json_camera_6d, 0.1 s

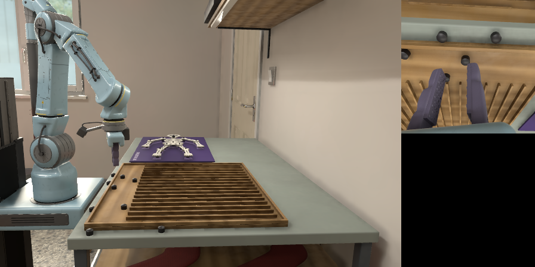R -259 77 925, -2 98 18, -34 -17 92, 28. Base. Camera 1173, 2 -98 -18
{"arm": {"position": [-0.259, 0.077, 0.925], "rotation": [-0.941, 0.044, -0.336, -0.338, -0.173, 0.925], "gripper": 0.028}, "base": [0.000, 0.000, 0.000]}

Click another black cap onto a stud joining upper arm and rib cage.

{"arm": {"position": [-0.247, 0.096, 0.934], "rotation": [-0.943, 0.041, -0.330, -0.332, -0.174, 0.927], "gripper": 0.025}, "base": [0.000, 0.000, 0.000]}
